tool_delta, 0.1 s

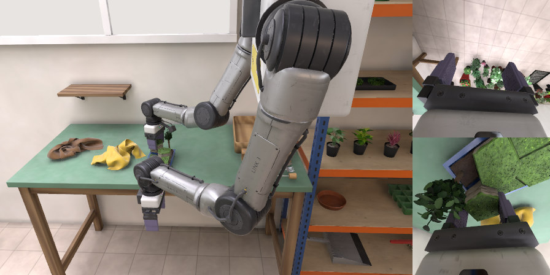R -241 635 1182, 0 100 0, -35 0 -94, 60. L -175 656 726, 0 100 0, -7 0 -100, 94. Base. Camera 710, -1 46 89, 100 2 0

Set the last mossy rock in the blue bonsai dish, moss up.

R500499514500500500484 L500500500
